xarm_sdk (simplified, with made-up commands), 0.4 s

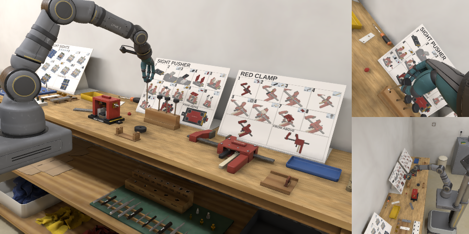R 581 -86 197, 0 0 -100, 99 14 0, 17, tips 13 23 104, 20 52 105, 5 54 105. Base. Camera -444 -924 422, 80 53 -28, 57 -82 7
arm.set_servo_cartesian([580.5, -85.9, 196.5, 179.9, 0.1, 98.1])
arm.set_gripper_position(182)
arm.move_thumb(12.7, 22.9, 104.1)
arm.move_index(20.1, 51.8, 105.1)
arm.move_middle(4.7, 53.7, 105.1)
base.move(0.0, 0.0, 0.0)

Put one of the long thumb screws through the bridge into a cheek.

arm.set_servo_cartesian([553.4, -54.0, 225.5, 179.9, 0.1, 118.3])
arm.set_gripper_position(19)
arm.move_thumb(13.7, 35.9, 100.1)
arm.move_index(19.1, 44.8, 103.1)
arm.move_middle(4.7, 47.6, 103.1)
base.move(0.0, 0.3, 0.0)
